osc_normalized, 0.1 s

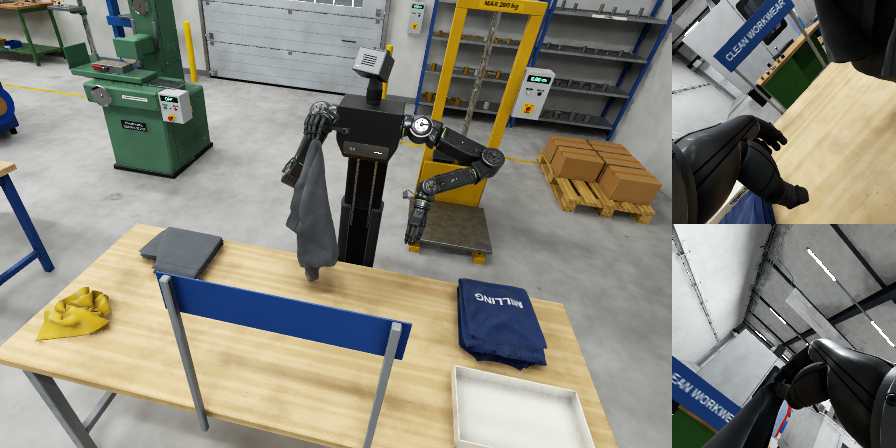R 557 -114 681, 91 -1 -42, 42 0 91, 0, tips 13 38 102, 17 49 106, 3 47 104, -11 43 102, -23 45 92. L 438 237 283, 17 -3 -99, -97 17 -17, 59, tips 13 -3 104, 18 -75 105, 3 -75 105, -11 -76 102, -23 -78 91. Base. Camera 1630 131 1155, -80 -12 -58, -20 98 7

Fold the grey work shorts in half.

[0.000, 0.000, 0.000, 0.000, 0.000, 0.000, 1.00, 0.000, 0.000, 0.000, 0.000, 0.000, 0.000, 0.000, 0.000, 0.000, 0.000, 0.000, 0.000, 0.000, 0.000, 0.000, 0.000, 0.000, 0.000, 0.000, 0.000, 0.000, -0.47, 0.000, 0.000, 0.000, 0.000, 0.000, 0.000, 0.000, 0.000, 0.000, 0.000, 0.000, 0.000, 0.000, 0.000, 0.000, 0.000, 0.000, 0.000]
